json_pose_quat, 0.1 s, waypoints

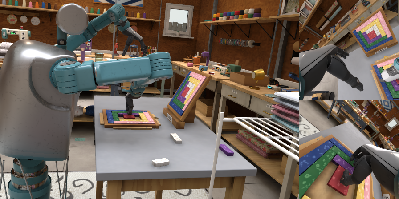R 463 41 22, -4 6 -100, 30 95 5, 23, tips 16 20 106, 17 71 107, 6 44 73. L 511 114 312, 0 0 -100, -100 0 0, 96, tips 15 12 123, 21 -106 124, 4 -106 125. Base. Camera -106 -1160 411, 48 85 -23, 87 -48 8
{"right": {"position": [0.463, 0.041, 0.022], "rotation": [0.024, -0.149, -0.988, -0.027], "gripper": 0.023, "thumb": [0.016, 0.020, 0.106], "index": [0.017, 0.071, 0.107], "middle": [0.006, 0.044, 0.073]}, "left": {"position": [0.511, 0.114, 0.312], "rotation": [0.000, 0.707, -0.707, 0.000], "gripper": 0.096, "thumb": [0.015, 0.012, 0.123], "index": [0.021, -0.106, 0.124], "middle": [0.004, -0.106, 0.125]}, "base": [0.000, 0.000, 0.000]}

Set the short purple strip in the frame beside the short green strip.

{"right": {"position": [0.468, 0.027, 0.042], "rotation": [0.024, -0.149, -0.988, -0.028], "gripper": 0.020, "thumb": [0.016, 0.023, 0.106], "middle": [0.006, 0.043, 0.073]}, "left": {"position": [0.510, 0.114, 0.312]}}
